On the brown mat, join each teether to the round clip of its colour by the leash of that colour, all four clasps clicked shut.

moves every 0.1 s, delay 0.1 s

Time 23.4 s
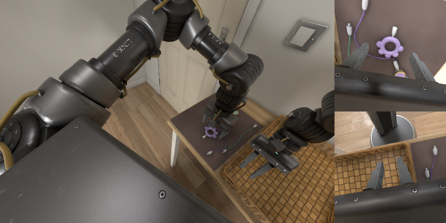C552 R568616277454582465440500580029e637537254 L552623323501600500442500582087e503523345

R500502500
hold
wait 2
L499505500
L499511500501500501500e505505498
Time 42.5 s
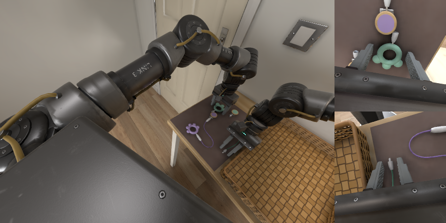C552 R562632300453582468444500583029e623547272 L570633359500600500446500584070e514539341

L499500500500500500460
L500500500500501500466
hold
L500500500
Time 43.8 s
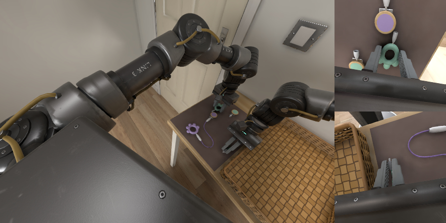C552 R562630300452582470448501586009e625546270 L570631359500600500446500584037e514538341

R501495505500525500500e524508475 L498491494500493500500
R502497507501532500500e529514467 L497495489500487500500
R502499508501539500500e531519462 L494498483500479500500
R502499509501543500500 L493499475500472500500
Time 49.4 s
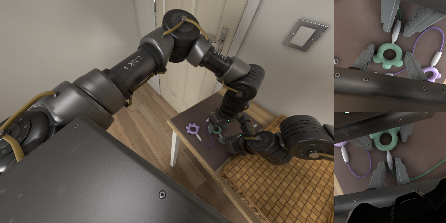C552 R564631315482583552594500533022e634559259 L560633326500600500406500467065e508538346

R500496500 L500497500500499500500
R501491500 L502493500500498500500
R504484499500497499500 L507489500498492499500
R511479499499494499531 L513488501496486498465
R522474498497488498500 L522489503493477496500
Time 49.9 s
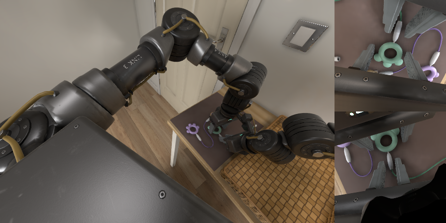C552 R565627314481584552594499535022e636554258 L561630326501600499408500460065e508537346

R533474498495483498500 L529492503491470495500
R545477497493477496500e520474465 L536494504490462492500
R554481496492473495500e517476467 L540495504490458490500
R560486495492470494500e511477474 L542495505492455487500
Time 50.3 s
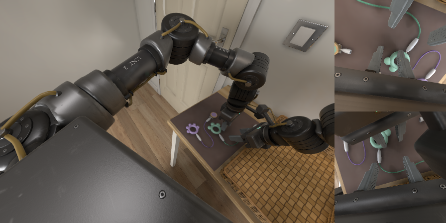C552 R579618314473588540582499557053e643545245 L573627328512599489433500426030e507542347

R560493494493469494500e505483485 L542495505494455486500
R558498495494470493500e498482498 L542495505496455485500
R555500495495471492500 L543494505498455484500
R546502496496476493500 L541495504500456484500
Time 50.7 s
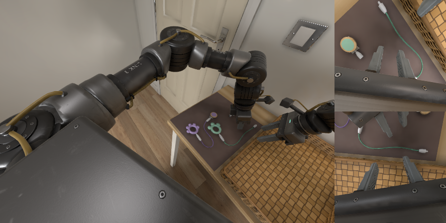C552 R602615312469593520553500585053e644538242 L590625330535594496488501401030e508550347

R536503497497481494500 L539494504502458485500e522509481
R523504497498487495500 L535495503503463487500
R514503498499492497500 L530496502504469489500
R506502499 L520497501504478493500
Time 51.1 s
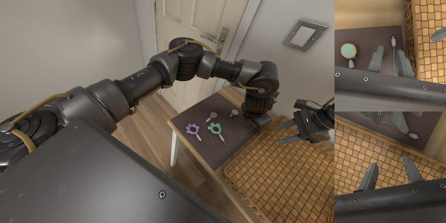C552 R615616311472596509531500595053e642535244 L604623332547586521541500409030e517553339

L513498500504486496500
L506499501502493498500
hold
R499500500
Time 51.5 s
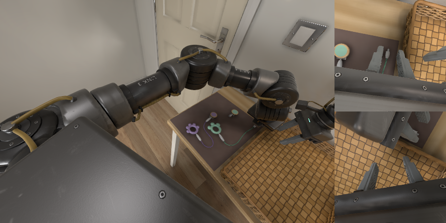C552 R616617311472596509530500595053e642535245 L609622332547582532557500418030e521554334

hold
hold
L499505499
L499511500
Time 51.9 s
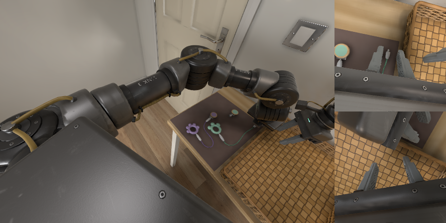C552 R616617311472596509530500595053e642535245 L609623332547582532557500418030e521554334

L499516500
L499518501
L499516500
L499513500
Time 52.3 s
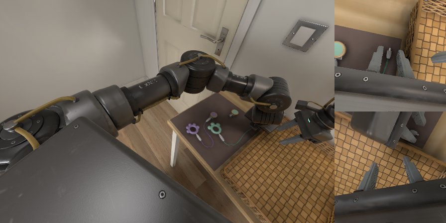C552 R616617311472596509530500595053e642535245 L609630332547582532557500418030e521559334

L500507500
L500504500
hold
hold
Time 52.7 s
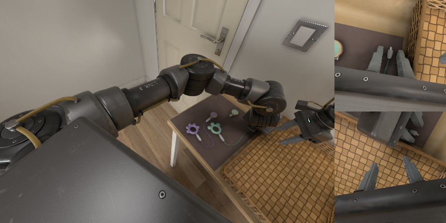C552 R616617311472596509530500595053e642535245 L609632332547582532557500418030e521560334

L500500499501500500471
hold
L499500500500500500500
hold
hold
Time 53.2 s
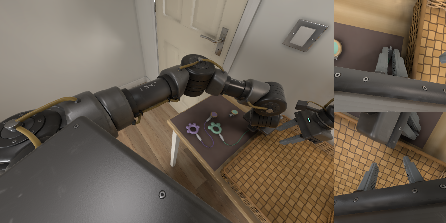C552 R616617311472596509530500595053e642535245 L609632332547582533557501418009e521560334

hold
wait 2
R497500504500497499500 L499497499
R494501509500494498500 L496494499500501500500
R489503517499489496500 L488491497500504500500e491489512
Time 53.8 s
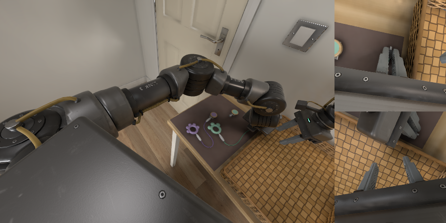C552 R615617312473596508528500596053e641535247 L608631332547582533556500417009e521560334

R485504524499485495500 L479490496500507500500e483490520
R479505534499479493500 L470490494500510500500e476490525
R475506541499474492500 L464492492499512501500e470496530
R472507546500471490500 L462494491499513501500e469495527
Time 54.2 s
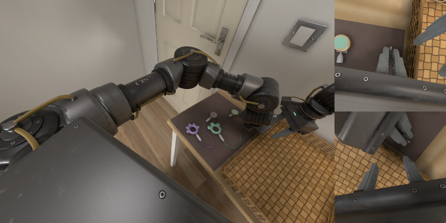C552 R609618322479598501505500600053e627532265 L600627330550582528548501412009e512556343

R471507548501470490500 L465495492499512501500
R471507547503470490500 L474496493500509501500
R473507545503471491500 L484497495500506500500
R477506539504476492500 L493499497
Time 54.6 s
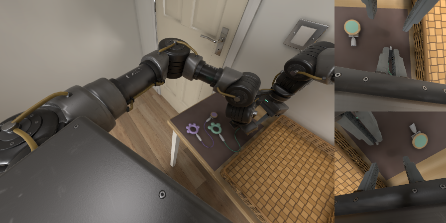C552 R598621340492600497465500594053e603533284 L588625327553582520535500406009e504555350

R481505532504480494500
R488503522503486496500
R492503514502491498500
R497501506501496499500
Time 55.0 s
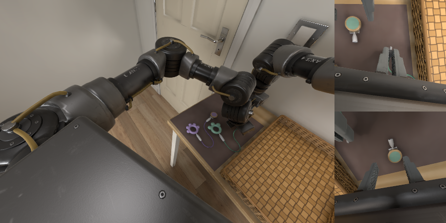C552 R591623351500600499443500582053e589536290 L587625326553582519533500406009e503555351

R499501502 L500500500
hold
hold
hold
R500505500
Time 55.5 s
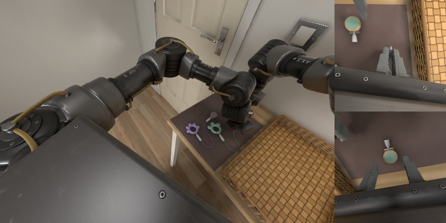C552 R590623353500600500441500581053e589536291 L587625326553582519533500406009e503555351

R500511501500501500500
R500517501
R501518501
R501517500
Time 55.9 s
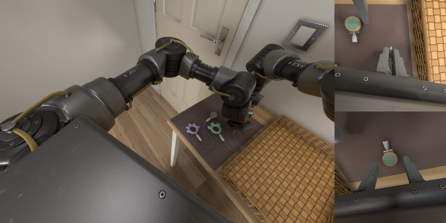C552 R590629353500600500442500581053e588540292 L587625326553582519533500406009e503555351

R500513500e499515502
R500508500
R500504500
hold
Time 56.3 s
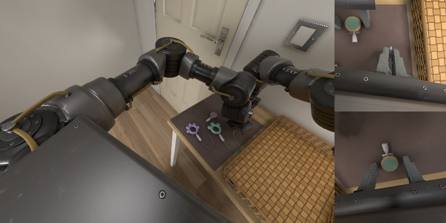C552 R591633353500600500442500581053e588544292 L587625326553582519533500406009e503555351

hold
R500500499500501500469
hold
R500500500500500500500
hold
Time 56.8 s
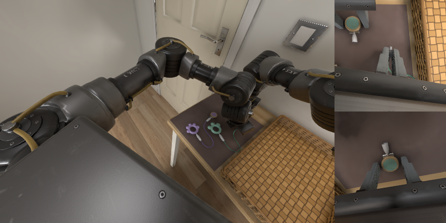C552 R591633353500600500443500582035e588544292 L587625326553582519533500406009e503555351

hold
hold
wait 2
R501498499
R502495498500502500500
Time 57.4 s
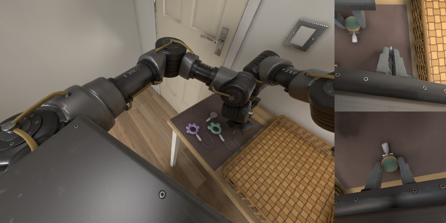C552 R591633353500600500442500581034e588544292 L587625326553582519533500406009e503555351

R505491495500505500500
R508490490500509500500
R515491483500515500500
R520494477500520500500
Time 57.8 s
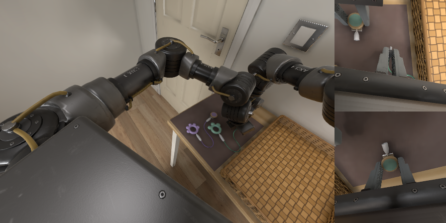C552 R594629349501600500452500588034e595541289 L587625326554582519533500406009e503555351

R524497474500523501500
R525500473500524501500 L501500501500501501500
R522503476500522500500 L503502506500505501500
R516505481499517500500 L505504512500510501500
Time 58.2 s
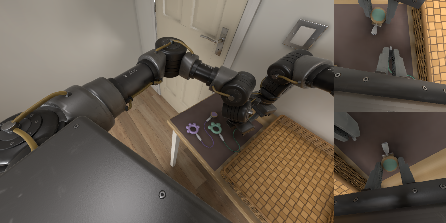C552 R603629340500600501481499598034e610540281 L587626327553583518531501405009e502555351

R510505489499511500500 L507507518499514501500
R505503494500506500500 L508508521499516500500
L507507517499514500500
L504505511500510500500
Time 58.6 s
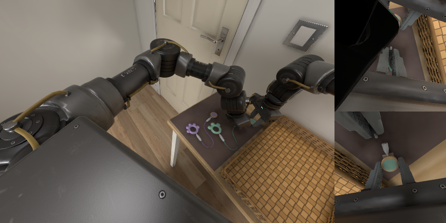C552 R606630336500600500492500600034e614541278 L590629334555583507513500401009e497558354

R500500500
hold
L500500500
hold
hold
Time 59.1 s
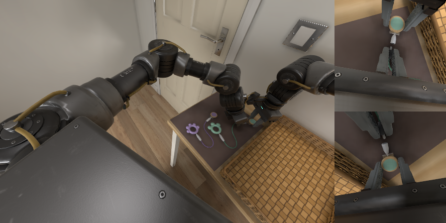C552 R606631336500600500492500600034e614541279 L590629336555583505509500400009e496558354

hold
L500500498
R500500500499500500500 L500500497
L502500497
L505500499
L506500500
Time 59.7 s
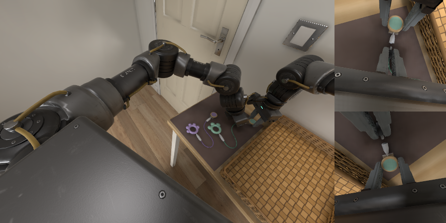C552 R606631336500600500492500600034e613541279 L591629335555583505509500400009e497558354

L507499500
L508499501
R500500500500500501500 L511498501500500499500
R498500500500499502500 L513498501500500497500
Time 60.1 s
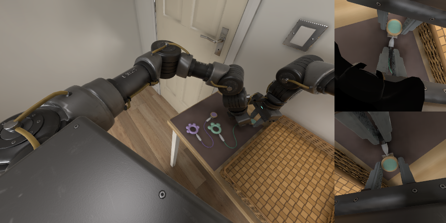C552 R607631336501600500492500600034e613541279 L593629335554584504508500400009e499558353

R496500500500499503500 L514497501
L513497501
L512496501501500496500
R492501500500499503500
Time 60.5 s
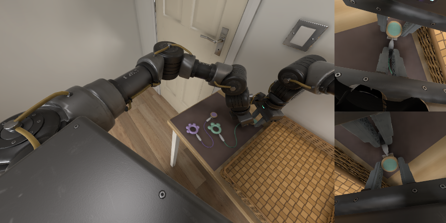C552 R608630336500600500492500600034e614541279 L596629335555584504508500400009e501558351

hold
hold
R491501500499499502500 L504497500500500498500
R491501499 L500498500
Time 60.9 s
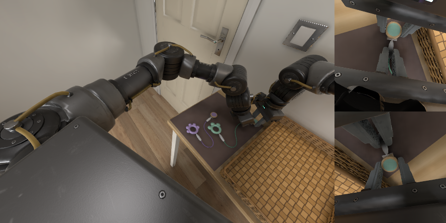C552 R608630337500600500492500600033e614541279 L596629335555583505508500400009e501559352

R492500499500499501500 L496499500500500499500e496496503
R493500499500500500500 L493500500500500500500e496495503
R496500499 L494500500e496496503
L495500500e495501503
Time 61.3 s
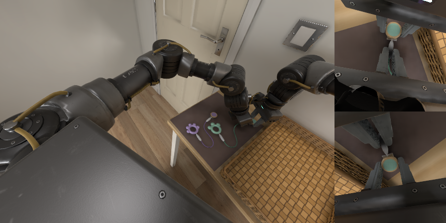C552 R606630336500600500492500600033e614541279 L594629335555583504508500400009e499557353

L496500500
hold
hold
hold
R502503500 L500503501
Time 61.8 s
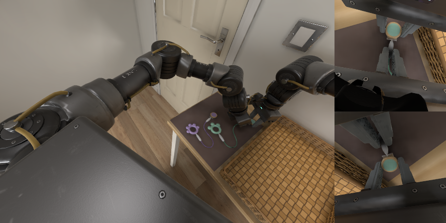C552 R605631336499600500492500600033e614542279 L594630335556583504508500400009e499558353

R502505500 L502505501
R502506499 L502506501
R501504499500500499514 L501504501500499500513
L500502500
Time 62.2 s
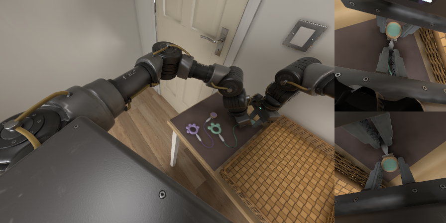C552 R606633336500600500492500600033e614543279 L594631335555583504508500400009e499560352

hold
hold
hold
hold
R500497500 L499497501
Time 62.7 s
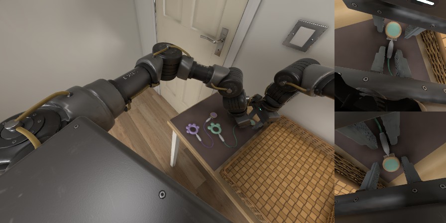C552 R606633336501600500492500600047e614543279 L594632335555583505509500400022e499560352

R500492500 L497493502500500501500
R498485498 L492487506500500502500
R495479495 L486482509500500503500
R490473490e505473491 L478479515500500504500
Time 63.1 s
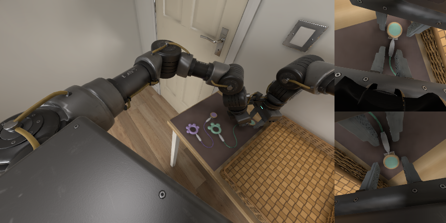C552 R605628335501600500492500600047e614540278 L591628337553584505509500400022e497556354

R486469486500500501540e506467488 L471477520500500505540
R480467479500500500540e507464485 L465474525500500505540
R476466475500500500540e506465484 L462472527499500506540
R474466473500500500540e505467484 L460471528499500507540
